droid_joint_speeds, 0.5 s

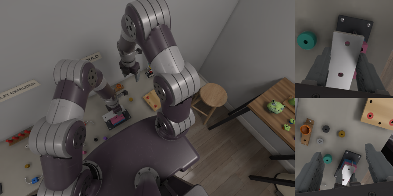R joints 0 17 28 102 1 33 -124, 423 -191 262, 0 1 -100, -84 -54 0, 70. L joints -37 48 20 102 0 9 127, 349 -30 102, 0 0 -100, -100 -1 0, 43. Torso joints 834. Base. Camera -4 -34 889, 37 -23 -90, -53 -85 0

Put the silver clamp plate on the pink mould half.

[0.00, 0.00, 0.00, 0.00, 0.00, 0.00, 0.00, 0.26, -0.06, 0.06, 0.06, 0.00, -0.07, -0.11, 0.13, 0.65, 0.000, 0.000, 0.000, 0.000]
